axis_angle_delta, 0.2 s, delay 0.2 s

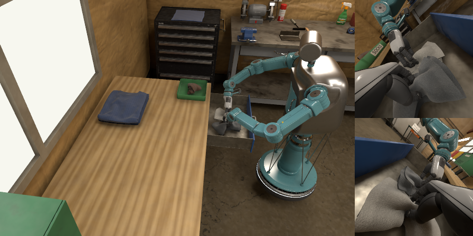R 544 -45 723, 0 5 -100, 6 100 5, 14, tips 15 32 124, 24 61 126, 4 62 126. L 544 73 721, 2 -4 -100, -37 93 -4, 13, tips 15 -34 124, 22 -61 125, 4 -63 125. Base. Camera 697 1545 1979, 11 -76 -64, -99 -14 1

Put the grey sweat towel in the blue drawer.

right position: 0.0 -0.5 -0.3; rotation: -0.95 0.28 0.12 0.2; gripper: 2.2; thumb: 0.0 -0.5 0.0; index: -0.3 0.5 0.0; middle: 0.0 0.3 0.0
left position: -0.1 0.3 -0.1; rotation: 0.46 0.84 0.29 0.1; gripper: 2.3; thumb: 0.1 0.7 0.1; index: -0.2 -0.5 0.0; middle: 0.0 -0.4 0.1
